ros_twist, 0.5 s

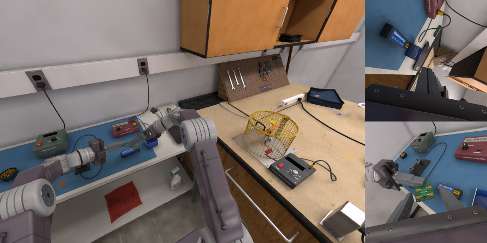R 613 -87 1058, 38 74 -55, 73 -61 -31, 64. L 641 -25 1037, 33 -90 -29, 26 -20 94, 0. Camera 21 -41 1575, 71 -38 -59, -48 -88 0

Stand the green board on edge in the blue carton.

right_twist: {linear: {x: -0.031, y: -0.203, z: -0.039}, angular: {x: -0.23, y: -0.30, z: -0.27}}
right_gripper: {position: 0.064}
left_twist: {linear: {x: 0.035, y: -0.085, z: -0.002}, angular: {x: 0.49, y: -0.73, z: -0.01}}
left_gripper: {position: 0.000}
